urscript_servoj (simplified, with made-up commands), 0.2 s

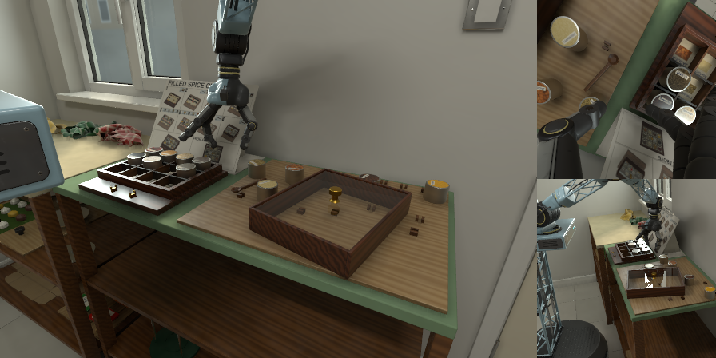R joints 19 59 52 103 -55 55 -68, 669 195 126, -10 -2 -99, -60 80 4, 66, tips 0 -46 176, 30 124 158, 0 43 178, -30 124 157. Torso joints 577. Base. Camera 94 -457 381, 69 60 -40, 65 -76 0
servoj([0.3291, 1.0263, 0.9087, 1.7903, -0.9525, 0.9645, -1.1895])
rq_move(145)
set_thumb([0.000, -0.046, 0.176])
set_index([0.030, 0.124, 0.158])
set_middle([0.000, 0.043, 0.178])
set_ring([-0.030, 0.124, 0.157])
set_torso([0.577])
set_base([0.000, 0.000, 0.0000])

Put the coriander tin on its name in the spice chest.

servoj([0.3670, 1.0468, 0.8801, 1.7249, -0.9601, 0.9142, -1.1531])
set_base([0.000, 0.000, -0.0001])
